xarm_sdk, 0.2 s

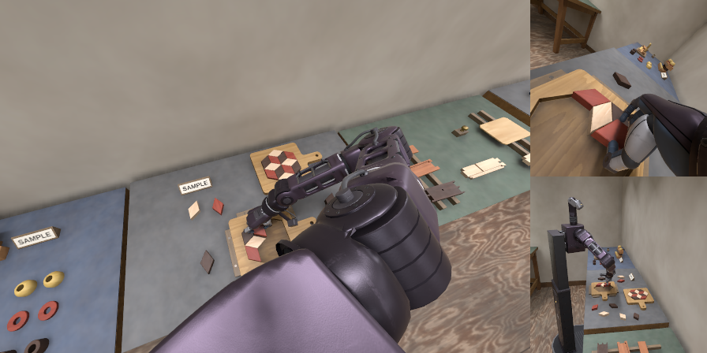R 270 -157 44, -8 3 -100, 36 93 0, 22, tips 13 16 91, 14 61 92, 5 38 53, -8 36 47, -18 35 43. Base. Head -40 57. Camera 103 -48 704, 41 -34 -84, -64 -77 0
arm.set_servo_cartesian([270.0, -156.9, 44.0, 180.0, -5.2, 158.8])
arm.set_gripper_position(227)
arm.move_thumb(13.3, 15.5, 91.0)
arm.move_index(13.6, 61.4, 91.8)
arm.move_middle(5.3, 37.8, 53.0)
arm.move_ring(-8.1, 35.7, 47.3)
arm.move_little(-18.4, 35.4, 42.6)
base.move(0.0, 0.0, 0.0)
head.move(-40.0, 57.4)

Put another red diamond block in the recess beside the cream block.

arm.set_servo_cartesian([270.0, -156.0, 33.5, 180.0, -5.2, 158.8])
arm.set_gripper_position(66)
arm.move_thumb(13.3, 22.6, 88.7)
arm.move_index(14.7, 52.6, 88.7)
arm.move_middle(5.3, 37.9, 52.9)
arm.move_ring(-8.1, 35.1, 47.9)
arm.move_little(-18.1, 35.4, 42.5)
base.move(0.1, 0.1, 0.0)
head.move(-39.9, 57.4)
